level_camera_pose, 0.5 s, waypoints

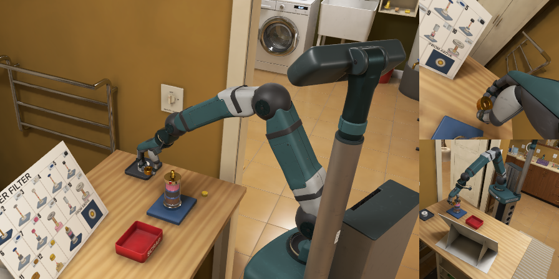R -167 853 1260, 1 100 0, -81 1 59, 26, tips 15 23 124, 22 65 126, 4 63 125. Base. Camera 1020, 3 50 87, 100 -5 0
R458713565501600500419501559026t500500500i500500500m500500500 B500500500

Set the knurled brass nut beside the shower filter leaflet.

R437735566500600500415500553012t501516496i499488496m500495498
